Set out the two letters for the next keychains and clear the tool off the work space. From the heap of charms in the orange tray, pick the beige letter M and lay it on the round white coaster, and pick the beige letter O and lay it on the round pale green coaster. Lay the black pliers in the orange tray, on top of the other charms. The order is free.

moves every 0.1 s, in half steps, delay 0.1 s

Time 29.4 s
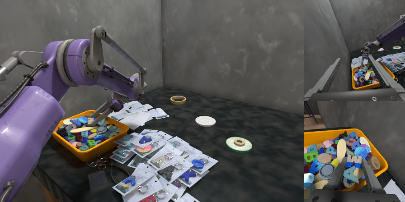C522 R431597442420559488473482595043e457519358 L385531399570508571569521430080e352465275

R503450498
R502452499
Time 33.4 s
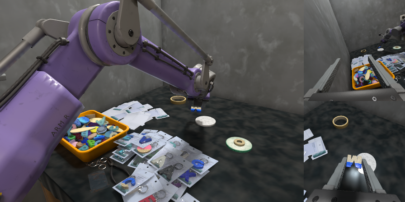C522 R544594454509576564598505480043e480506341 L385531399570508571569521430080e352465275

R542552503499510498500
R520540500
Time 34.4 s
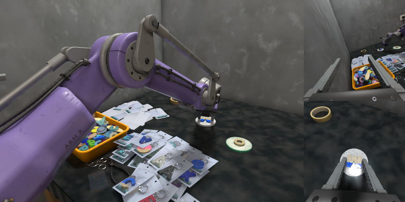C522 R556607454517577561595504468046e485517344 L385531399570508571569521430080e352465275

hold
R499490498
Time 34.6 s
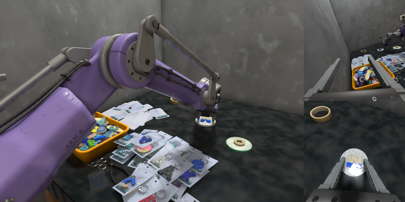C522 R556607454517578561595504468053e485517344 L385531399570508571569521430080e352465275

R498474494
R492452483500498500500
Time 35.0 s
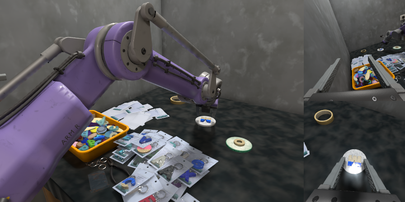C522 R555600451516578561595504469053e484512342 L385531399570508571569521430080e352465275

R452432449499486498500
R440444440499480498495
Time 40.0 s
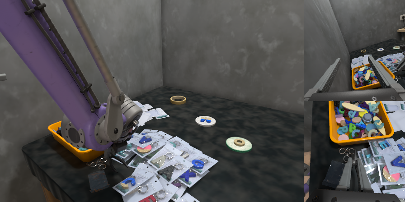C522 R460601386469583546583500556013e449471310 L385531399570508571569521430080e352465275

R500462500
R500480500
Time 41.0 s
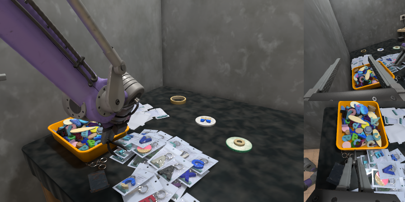C522 R459588388463583542574500567013e444468302 L385531399570508571569521430080e352465275

R482486523500462500500
R481486524500462500500
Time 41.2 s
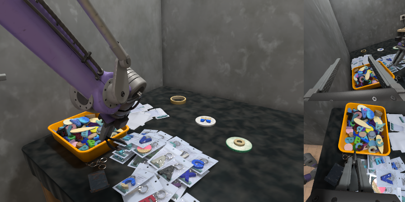C522 R457586391457583536564500577013e445469304 L385531399570508571569521430080e352465275

R482488526500464500500
R482492526500464500500
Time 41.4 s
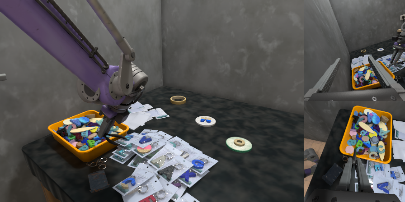C522 R455585393453583529553500585013e446470307 L385531399570508571569521430080e352465275

R484492525500462500500
R484494525500462500500
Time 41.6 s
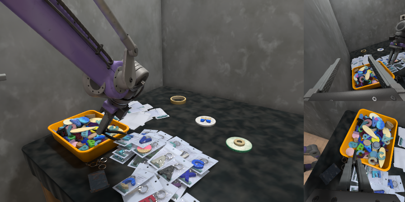C522 R453584396449583523540500591013e447471311 L385531399570508571569521430080e352465275

R482496526500464503500
R482496526501464502500
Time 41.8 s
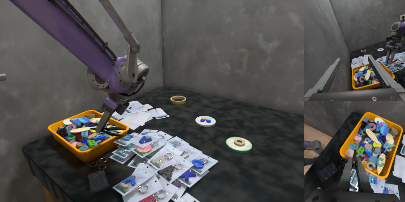C522 R451584399446583515527500596013e449473314 L385531399570508571569521430080e352465275

R485498526500464500500
R485498526500464500500
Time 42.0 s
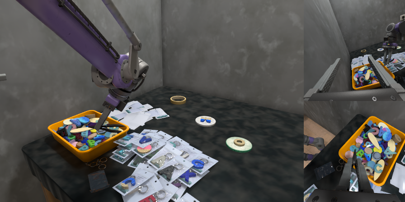C522 R449583402444583508513500599013e450475319 L385531399570508571569521430080e352465275

R484500525500462500500
R484502525500462500500
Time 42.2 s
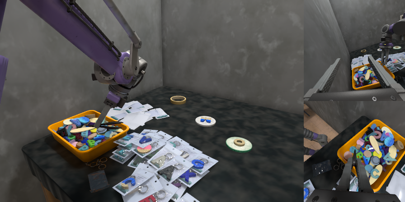C522 R447583405444583500500500600013e451478323 L385531399570508571569521430080e352465275

R486504525500464500500
R486504525500464500500
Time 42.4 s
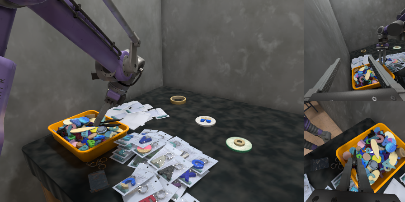C522 R446583407444583492485500599013e451481328 L385531399570508571569521430080e352465275

R486504525500462500500
R486504525500462500500
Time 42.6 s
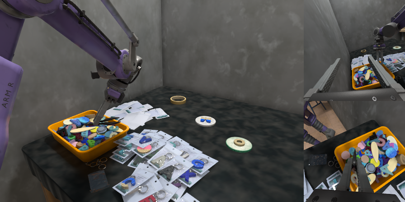C522 R445584409446583486475500597013e451484332 L385531399570508571569521430080e352465275

R486506525500464500500
R486508525502464499500
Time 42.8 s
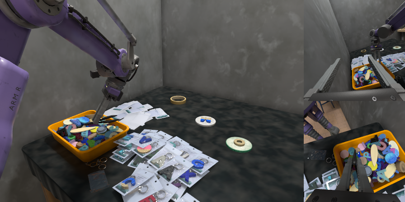C522 R443584413449583476458500591013e451488337 L385531399570508571569521430080e352465275

R486510525502464499500
R488512524500464500500
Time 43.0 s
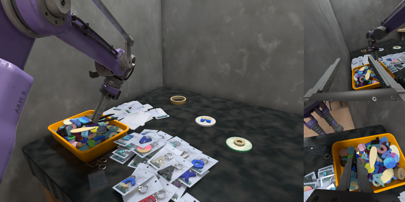C522 R442585416453583470446500584013e450492341 L385531399570508571569521430080e352465275

R490518523500464500500
R490532523500466500500
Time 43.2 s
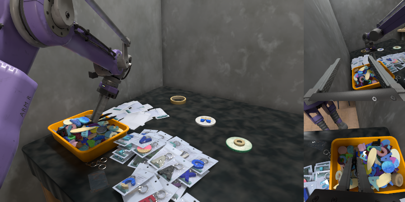C522 R440587418457583464435500576013e449497345 L385531399570508571569521430080e352465275

R491542522500472500500
R494544515500484500500
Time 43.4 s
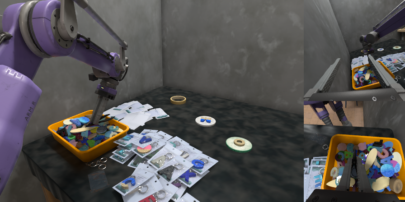C522 R439591421462583459426500568013e448502350 L385531399570508571569521430080e352465275

R496540508
R500528503
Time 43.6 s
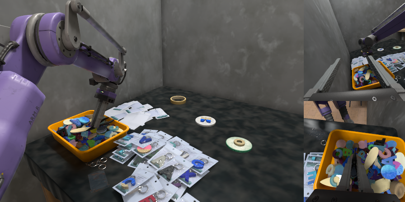C522 R439596422464583457423500564013e448507353 L385531399570508571569521430080e352465275

R500518500
hold
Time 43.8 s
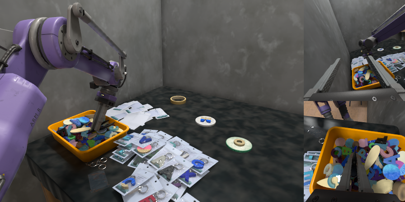C522 R439598422464583457423500564013e448509354 L385531399570508571569521430080e352465275

hold
hold
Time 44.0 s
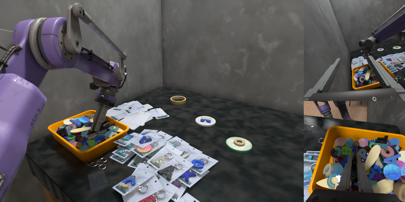C522 R438599422464583457423500564013e448509354 L385531399570508571569521430080e352465275

R500502500500500500510
hold
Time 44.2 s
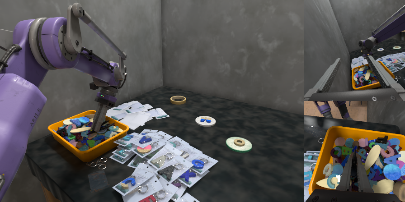C522 R438599422464583457423500564013e448509354 L385531399570508571569521430080e352465275

hold
hold
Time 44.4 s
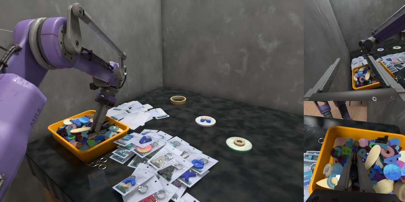C522 R438599422464583457423500564023e448509354 L385531399570508571569521430080e352465275

R500498500
R501484502
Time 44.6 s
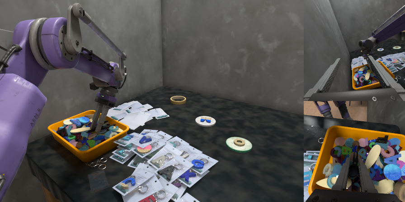C522 R438599422464583457423500564023e448509354 L385531399570508571569521430080e352465275

R504466505500500500540
R508442507500500500540
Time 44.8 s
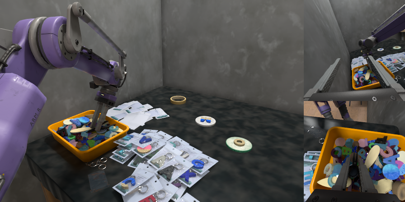C522 R439597423464583457423500564030e448508354 L385531399570508571569521430080e352465275

R511422512500500500540
R516412518500500500528
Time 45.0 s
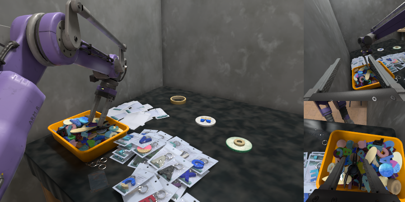C522 R440590424464583457423500564059e448507353 L385531399570508571569521430080e352465275

R517414522
R516432521
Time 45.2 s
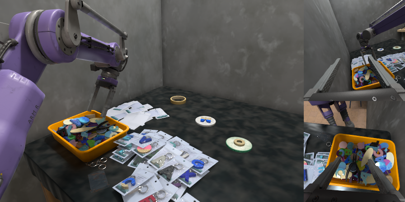C522 R442580426464583457423500564080e448506352 L385531399570508571569521430080e352465275

R513454518
R507478510
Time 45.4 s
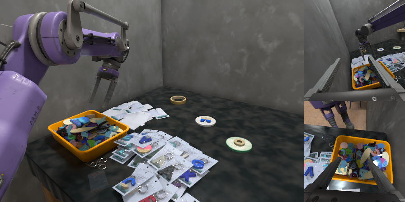C522 R443573428464583457423500564080e449507353 L385531399570508571569521430080e352465275

R502494503
hold
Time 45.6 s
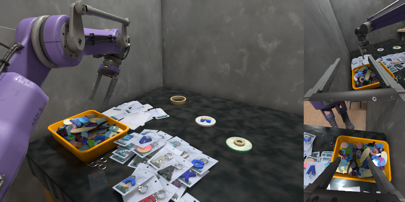C522 R444571429464583457423500564080e450508353 L385531399570508571569521430080e352465275

hold
hold
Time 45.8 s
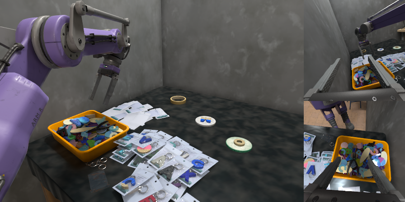C522 R444571429464583457423500564080e450508353 L385531399570508571569521430080e352465275

hold
hold
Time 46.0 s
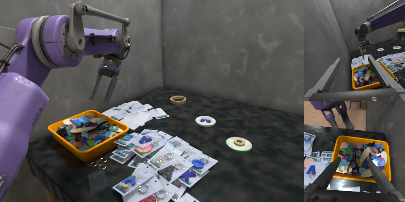C522 R444571429464583457423500564080e450508353 L385531399570508571569521430080e352465275

hold
hold
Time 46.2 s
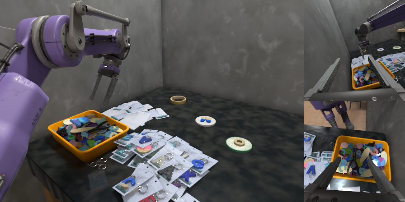C522 R444571429464583457423500564080e450508353 L385531399570508571569521430080e352465275

done
